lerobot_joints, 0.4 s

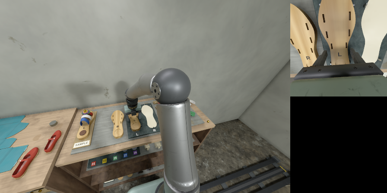R joints -2 22 12 110 -6 49 16, 501 97 59, 1 0 -100, 2 -100 0, 76. Torso joints 463. Base. Camera 17 129 623, 77 -19 -60, -24 -97 0
{"j1.pos": -1.6, "j2.pos": 21.6, "j3.pos": 12.4, "j4.pos": 109.6, "j5.pos": -6.1, "j6.pos": 49.1, "j7.pos": 16.1, "grip.pos": 69, "t1.pos": 462.7, "forward.pos": 0.0, "left.pos": 0.0, "turn_left.pos": 0.0}

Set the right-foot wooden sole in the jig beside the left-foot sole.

{"j1.pos": -7.1, "j2.pos": 20.2, "j3.pos": 13.8, "j4.pos": 106.4, "j5.pos": -6.0, "j6.pos": 53.6, "j7.pos": 22.9, "grip.pos": 69, "t1.pos": 462.6, "forward.pos": 0.0, "left.pos": 0.0, "turn_left.pos": 0.0}
